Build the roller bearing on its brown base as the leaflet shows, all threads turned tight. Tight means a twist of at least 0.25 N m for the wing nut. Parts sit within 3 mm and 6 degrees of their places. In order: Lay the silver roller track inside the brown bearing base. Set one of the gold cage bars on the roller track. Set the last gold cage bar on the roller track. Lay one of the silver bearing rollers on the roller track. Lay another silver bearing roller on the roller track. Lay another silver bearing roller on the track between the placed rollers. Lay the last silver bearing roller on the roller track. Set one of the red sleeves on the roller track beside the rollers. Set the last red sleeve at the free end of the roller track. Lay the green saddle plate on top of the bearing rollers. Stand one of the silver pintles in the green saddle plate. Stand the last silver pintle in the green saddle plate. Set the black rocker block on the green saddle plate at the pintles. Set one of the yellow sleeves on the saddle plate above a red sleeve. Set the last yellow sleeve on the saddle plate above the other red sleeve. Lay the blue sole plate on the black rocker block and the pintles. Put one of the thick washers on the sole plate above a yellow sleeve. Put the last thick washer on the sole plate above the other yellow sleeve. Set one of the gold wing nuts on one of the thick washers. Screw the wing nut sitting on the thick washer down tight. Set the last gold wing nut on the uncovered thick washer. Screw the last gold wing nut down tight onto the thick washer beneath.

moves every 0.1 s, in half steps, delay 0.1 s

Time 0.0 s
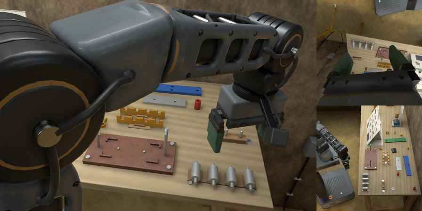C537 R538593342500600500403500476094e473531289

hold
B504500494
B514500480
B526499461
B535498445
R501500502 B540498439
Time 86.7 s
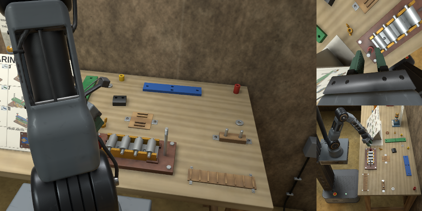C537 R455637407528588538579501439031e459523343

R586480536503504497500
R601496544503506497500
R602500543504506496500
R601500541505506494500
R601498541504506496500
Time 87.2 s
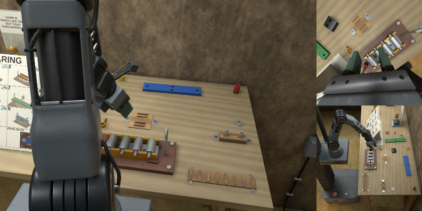C537 R476633416532587538577500436046e466523345

R602498543504506496500
R602500543504506496500
R601500541505506494500
R599498543507506495500
R599498543506506497500
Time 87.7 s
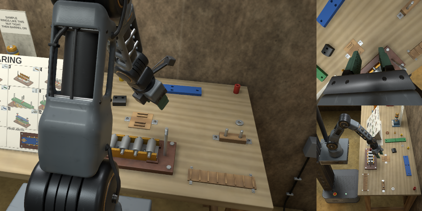C537 R503633428538584540573500432046e476527353

R602500543504506496500
R602502543504506496500
R599502543504506496500
R599508543504506496500
R599516543504506496500
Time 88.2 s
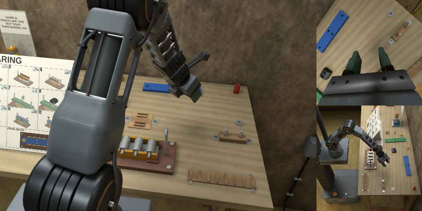C537 R533633440543581541568500427046e490537362

R599524543504506496500
R598530541504504496500
R594536540504504496500
R591542540504506496500
R589548539504506496500
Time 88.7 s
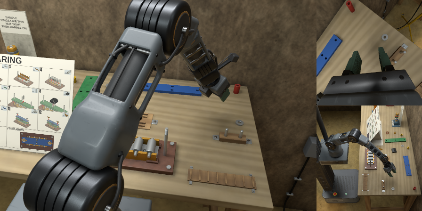C537 R559640451548578541565500424046e503555372

R588548538504506496500
R578544534504504496500
R563536529504502496500
R546526521503502497500
R529518513501502499500
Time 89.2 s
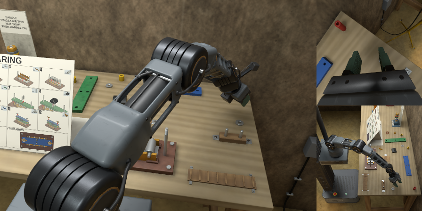C537 R578650460552575541562500422046e511574376

R512510508
R503504503
hold
hold
B504500500
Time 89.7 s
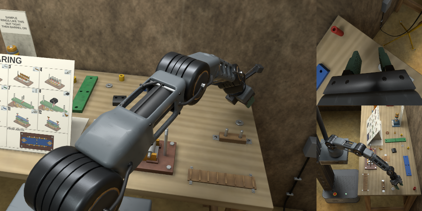C537 R582653461552574541561500421046e513581377

B515500500
R500502503 B530500500
B543500500
B552500500
B556500500
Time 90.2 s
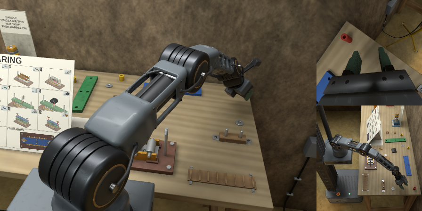C537 R584653476552574541561501421046e515581388

B555500500
B549500499
B538500499
B523500500
hold
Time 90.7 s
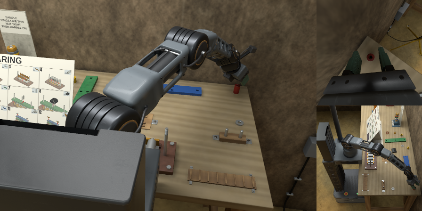C537 R588653502553575541561500421046e518581417

hold
hold
hold
R498518496
R495534490
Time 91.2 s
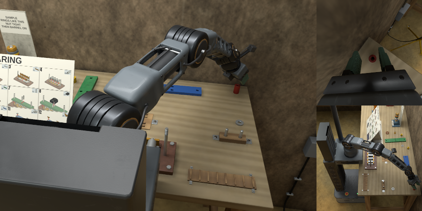C537 R588653502553574541561501421046e518581417

R497546492499502499500
R500548497
R499538499
R500526500
R500512500
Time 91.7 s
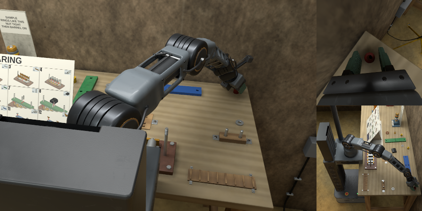C537 R587664500553574540561500421046e519587418

R500504500
hold
R500500500500500500468
hold
hold
hold
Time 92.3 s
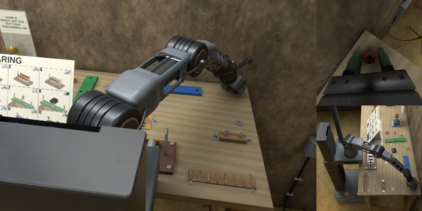C537 R587665500553574540561500421041e519588418

hold
hold
hold
hold
R498480496500502500500
R494462489500506500500
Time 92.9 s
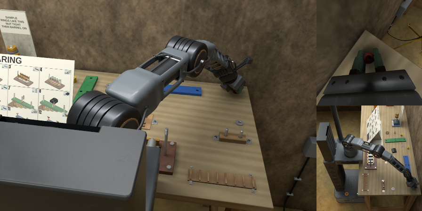C537 R587665500553574540561500420023e519587418

R484462477500518500500
R474478463500530500500
R470484459500536500500
R468484455500536500500
R467484453501536499500
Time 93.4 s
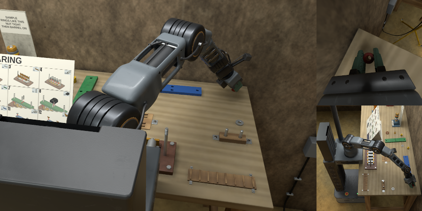C537 R581658492561574527541500409023e514572418

R467486453501538499500
R467486453500538500500
R467486453499538501500
R467486453499538501500
R467486453500538500500
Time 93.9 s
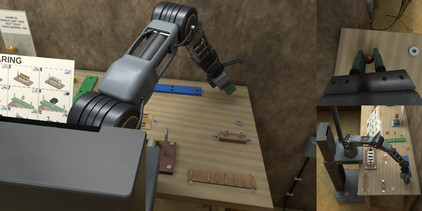C537 R574654480567574508511501401023e509565417

R466486452500538500500
R464486453499536501500
R464486453499536501500
R464486453500538500500
R466486455500538500500
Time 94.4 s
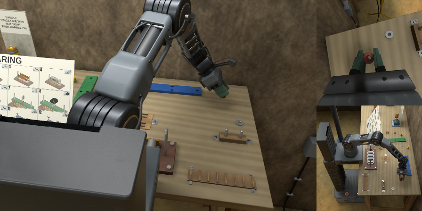C537 R564650467565574485477501403023e505558416

R464488453499538501500
R464486453499538501500
R463486455499538501500
R463486455499536501500
R463486455500536500500
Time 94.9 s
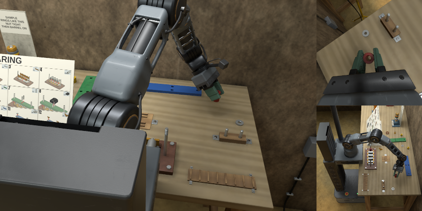C537 R554646454555574462443501418023e501553414

R461486453500538500500
R463486455499538501500
R463486455499538501500
R461486456500538500500
R461486456500536500500
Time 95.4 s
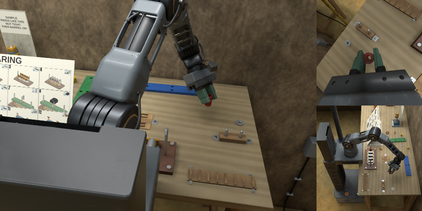C537 R545643442541574447420501439023e500549412

R461486456500536503500
R461486456500538503500
R463486458500538500500
R463486458500536500500
R461486456499536501500
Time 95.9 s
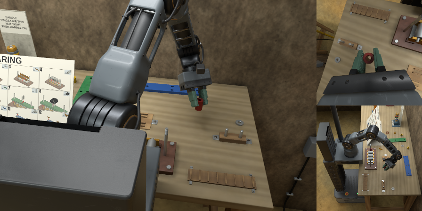C537 R534639429518575436404501473023e499542406

R461486456499536501500
R462486459500536500500
R463484460500538500500
R462484459500538500500
R462486459500536500500
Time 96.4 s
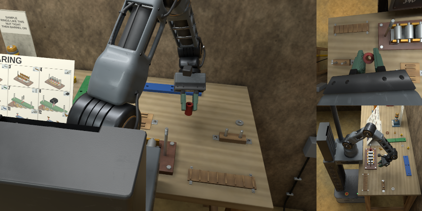C537 R524635419498575433400501504023e499537400

R463486460499536501500
R463486460499536501500
R463486460500536500500
R463484460500536500500
R465486462501536501500
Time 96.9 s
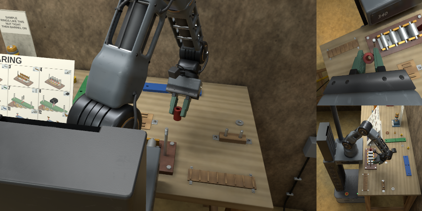C537 R513631407473575439409501541023e497529389

R468492467501532501500
R473498473500526500500
R484508485500516500500
R493516493
R497512497499502501500
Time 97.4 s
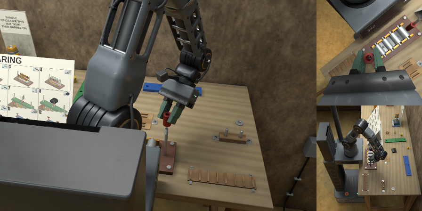C537 R506631400460575447421500561023e497527385

hold
hold
R503500500
hold
R503502500
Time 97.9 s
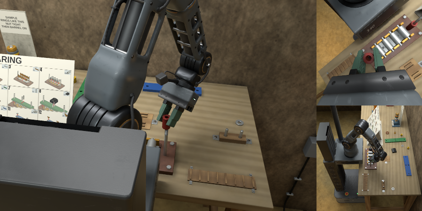C537 R506632399459574447421500561023e497527385

R503506500
R500508500
R500510500
R500510500
R500510500
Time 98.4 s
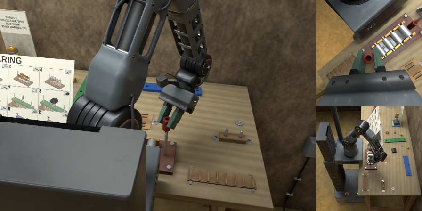C537 R506634399459574447421500561023e498528386

R500510500
R500510500
R500510500
R500510500
R500510500
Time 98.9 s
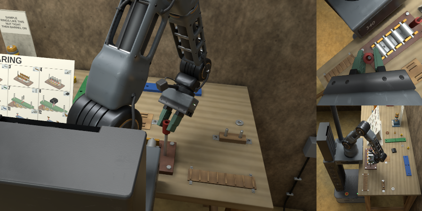C537 R506638399459574447421500561023e500529388

R501510501
R501510501
R500510500
R499508499
R500506500
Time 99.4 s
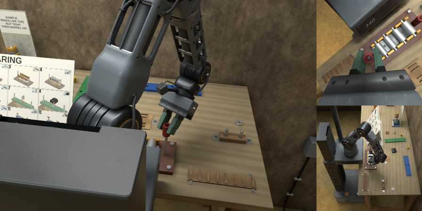C537 R506640399459574447421500561023e501531390

hold
hold
R500498500
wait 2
R500520500
R500542500
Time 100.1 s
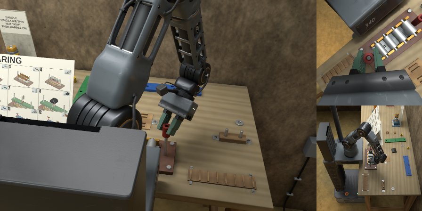C537 R507641399459575447421500561023e501531390

R500556500
R500560500
R500560500
R500554500
R500540500
